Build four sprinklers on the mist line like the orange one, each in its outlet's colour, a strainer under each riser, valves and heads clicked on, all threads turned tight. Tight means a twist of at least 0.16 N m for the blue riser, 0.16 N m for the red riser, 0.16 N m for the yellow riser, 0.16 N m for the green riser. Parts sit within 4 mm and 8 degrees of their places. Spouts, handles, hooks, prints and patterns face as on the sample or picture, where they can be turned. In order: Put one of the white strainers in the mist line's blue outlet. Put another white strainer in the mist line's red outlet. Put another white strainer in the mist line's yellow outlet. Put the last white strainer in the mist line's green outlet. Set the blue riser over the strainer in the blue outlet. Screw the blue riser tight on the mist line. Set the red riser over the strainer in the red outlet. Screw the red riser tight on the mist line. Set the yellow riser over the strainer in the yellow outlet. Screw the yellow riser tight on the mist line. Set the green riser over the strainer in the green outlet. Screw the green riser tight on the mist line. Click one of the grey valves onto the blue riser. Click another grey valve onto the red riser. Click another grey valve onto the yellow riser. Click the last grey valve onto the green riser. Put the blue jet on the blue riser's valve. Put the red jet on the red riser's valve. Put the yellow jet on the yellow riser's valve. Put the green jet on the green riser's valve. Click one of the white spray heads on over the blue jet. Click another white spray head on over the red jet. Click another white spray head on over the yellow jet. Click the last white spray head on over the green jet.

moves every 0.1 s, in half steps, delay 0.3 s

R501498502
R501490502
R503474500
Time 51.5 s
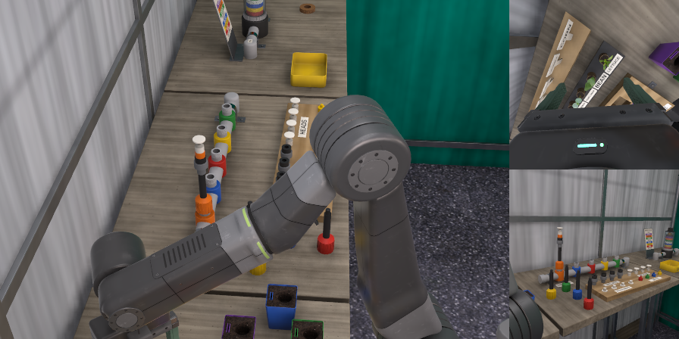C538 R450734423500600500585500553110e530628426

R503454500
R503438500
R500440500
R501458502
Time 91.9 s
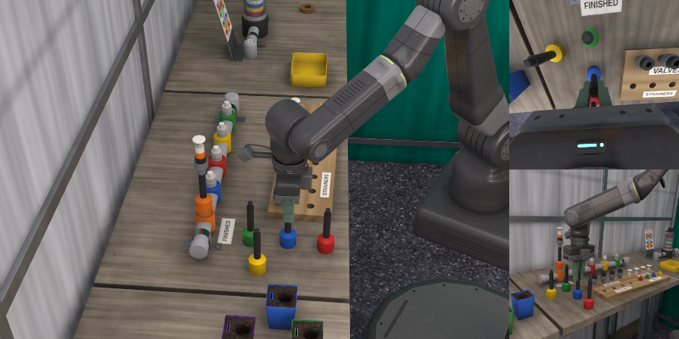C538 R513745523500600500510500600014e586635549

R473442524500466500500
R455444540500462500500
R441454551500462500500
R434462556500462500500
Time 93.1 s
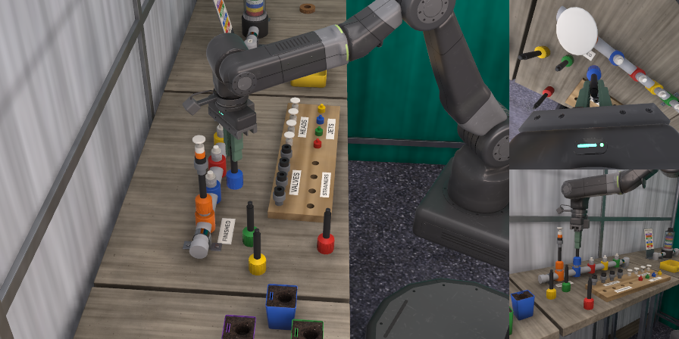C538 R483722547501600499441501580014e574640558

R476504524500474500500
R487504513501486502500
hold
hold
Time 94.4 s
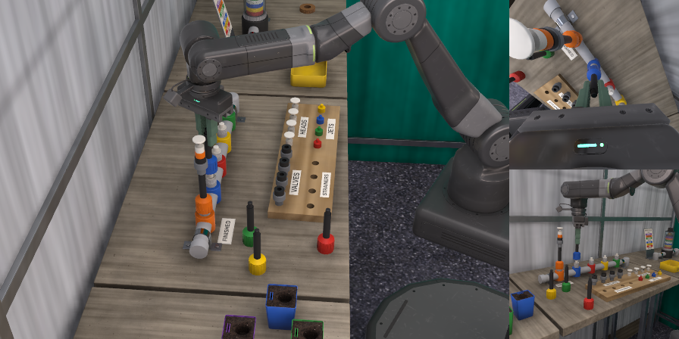C538 R471722557500600500419500559014e563647561

R504514502
R503516500
R503518500
R503518500500506500500
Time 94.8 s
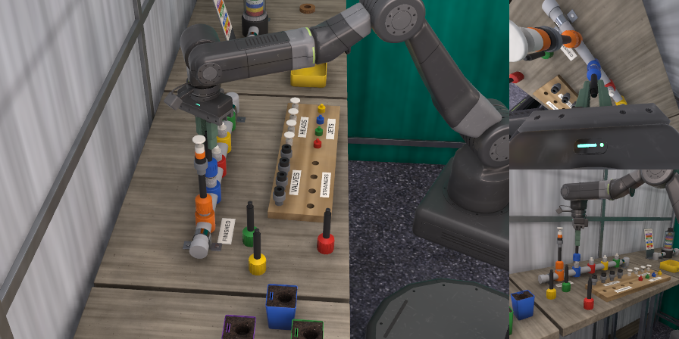C538 R471724557500600500419500559014e562647561

R503510500500544500500
R503504500500584500500
R503504500500604500500
R503504500500610500500
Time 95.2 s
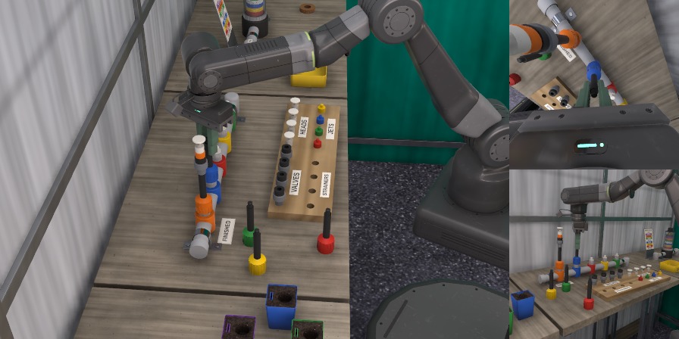C538 R471728557500600500420500560014e562648560

R503504500500610500500
R503504500500610500500
R503504500500610500500
R503504500500610500500
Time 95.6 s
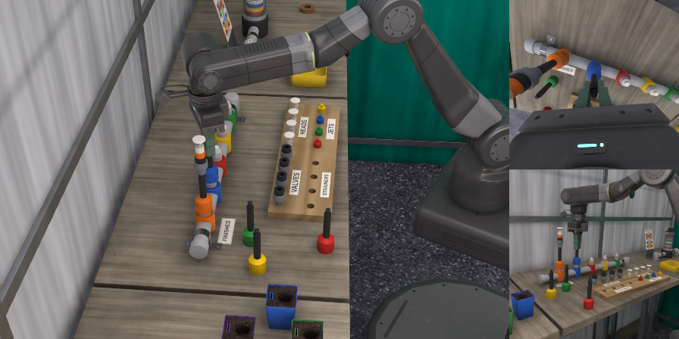C538 R471728557500600500478500598014e561648560

R503504500500610500500
R503504500500610500500
R503504500500610500500
R504504502500610500500
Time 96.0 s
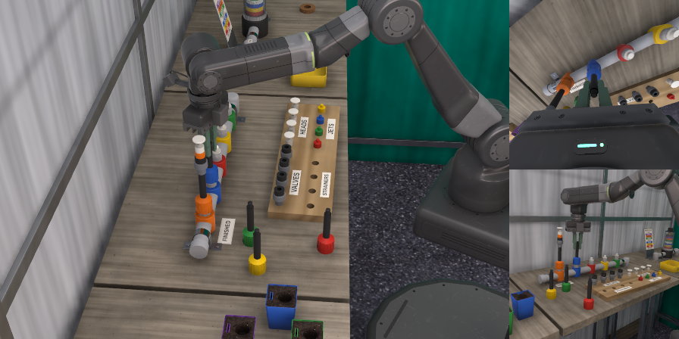C538 R471729557500600500555500583014e561648560

R504504502500610500500
R504504502500610500500
R504504502500610500500
R504504502500610500500
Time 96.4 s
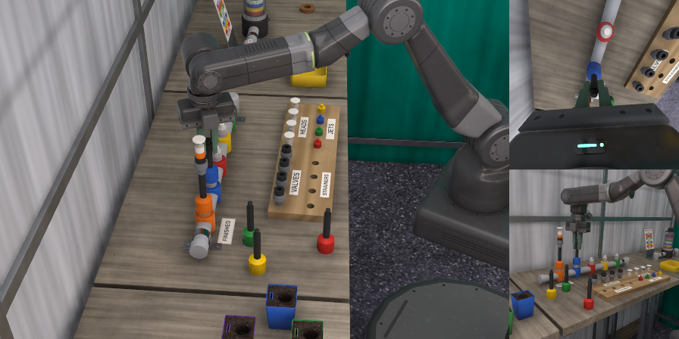C538 R471729557500600500598500518014e561648561

R504504502500610500500
R504504502500604500500
R504504502500566500500
hold
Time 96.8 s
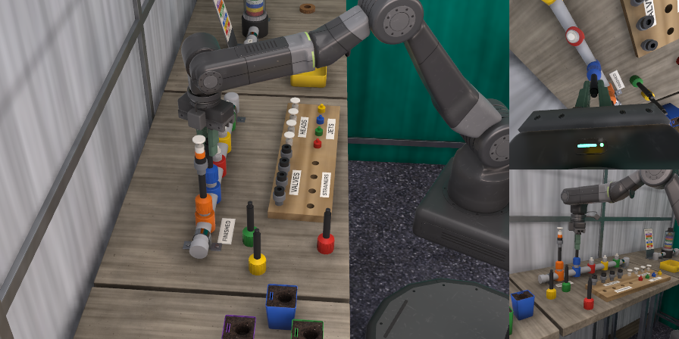C538 R471729557500600500581500441014e561648561

R504504502500506500500
hold
hold
R504504502500500500510
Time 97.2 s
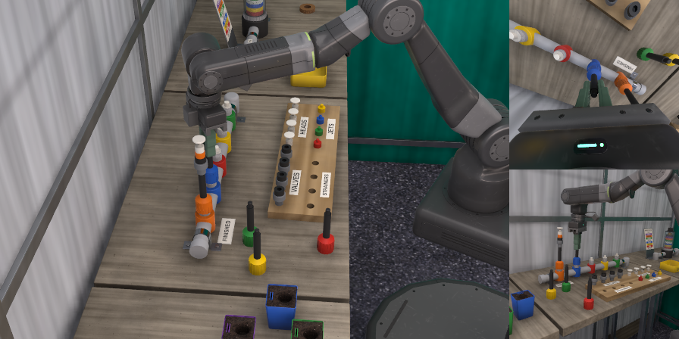C538 R471729557500600500543500410014e562648561

R504504502500500500508
hold
hold
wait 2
R503496500500492500500
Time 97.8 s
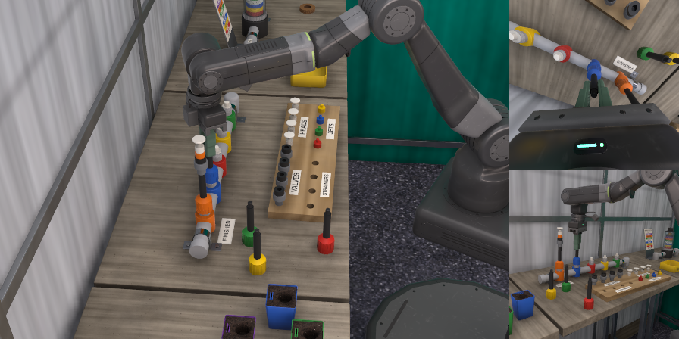C538 R471729557500600500543500409018e562648561

R503496500500454500500
R502498499500412500500
R503498500500392500500
R503498500500388500500
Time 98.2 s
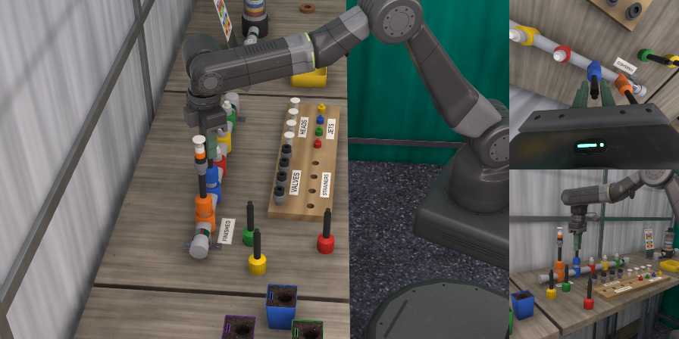C538 R471729557500600500548500412022e561648561

R503498500500388500500
R503498500500388500500
R503498500500388500500
R503498500500388500500
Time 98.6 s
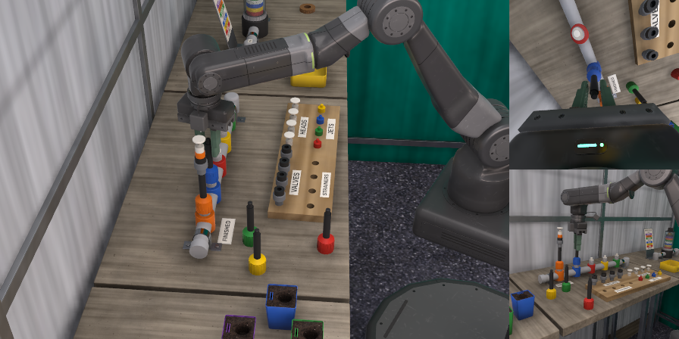C538 R471729557500600500596500473022e561648561

R503498500500388500500
R503498500500388500500
R503498500500388500500
R503498500500388500500
